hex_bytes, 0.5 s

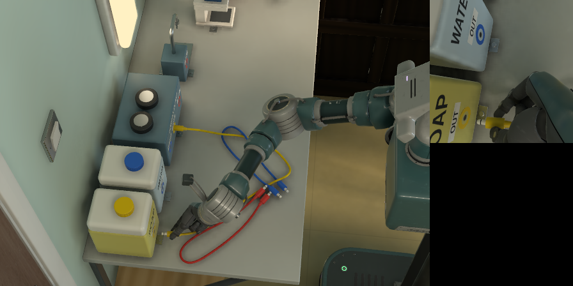R -179 1688 791, -70 60 -38, 12 64 76, 4, tips 12 32 124, 17 57 125, 7 45 63, -11 43 56, -22 42 51. Base. Camera 1736, -4 85 53, 100 4 0

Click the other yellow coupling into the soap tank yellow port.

8627BA83067F81F9DEFFF7FF8008028017F480A800800800800800800800800800800800800
